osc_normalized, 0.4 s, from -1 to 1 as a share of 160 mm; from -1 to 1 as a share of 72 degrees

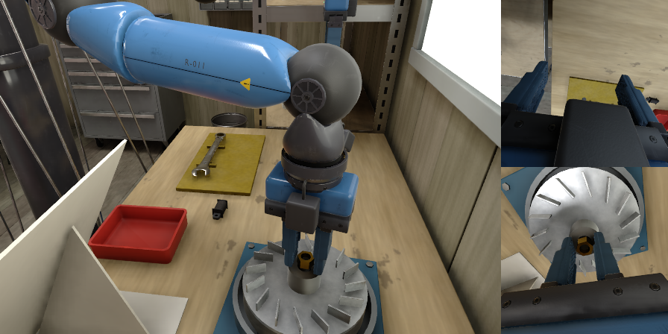R 575 -376 106, 0 0 -100, 97 -24 0, 27. L 617 165 254, 0 0 -100, 0 -100 0, 94. Base. Camera 562 -695 424, -15 85 -50, 99 16 -2

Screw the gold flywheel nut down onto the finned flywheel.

[0.002, 0.000, 0.004, -0.001, -0.001, 0.639, 0.43, 0.000, 0.000, 0.000, 0.000, 0.000, 0.000, -1.00, 0.000, 0.000, 0.000]
